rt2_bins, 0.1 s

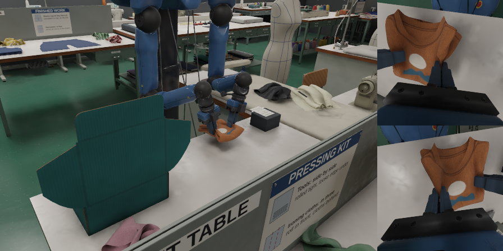R 369 -56 89, 5 30 -95, -1 95 30, 8. L 370 59 87, 5 -30 -95, 2 95 -30, 7. Base. Camera 1221 -876 724, -70 55 -46, 61 79 3

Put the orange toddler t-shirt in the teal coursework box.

0 128 128 132 128 128 128 234 128 128 132 128 128 128 236 128 128 128
